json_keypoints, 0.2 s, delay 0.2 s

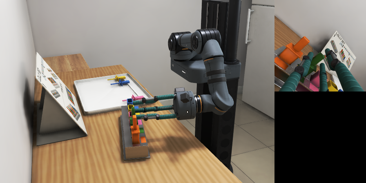R 511 448 135, 97 -26 -4, 4 0 100, 42. Base. Camera 771 1317 568, -27 -89 -37, -95 30 -4
{"arm": {"points": [395.2, 478.7, 140.1, 509.8, 448.1, 104.2, 512.5, 448.0, 165.8]}, "base": [0.0, 0.0, 0.000]}

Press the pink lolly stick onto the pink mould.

{"arm": {"points": [370.9, 488.3, 155.3, 478.6, 443.3, 108.4, 478.2, 428.7, 182.6]}, "base": [0.0, 0.1, 0.000]}
